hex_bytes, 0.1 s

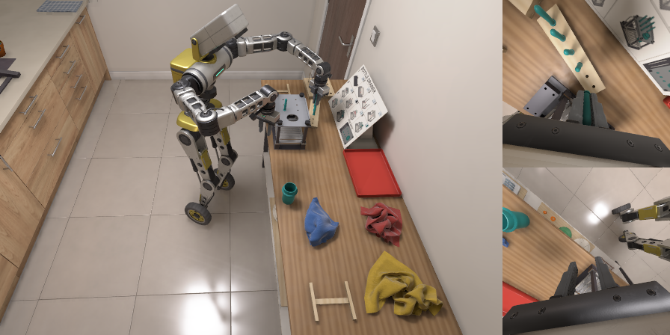R 94 1011 1099, 0 100 0, -83 0 55, 33. L 394 1098 1440, 1 100 0, 54 -1 -84, 11. Base. Camera 1238, 2 76 65, 100 -3 0

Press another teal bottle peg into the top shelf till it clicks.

800800800800800800B227997ED6E8800800800FFB800800800
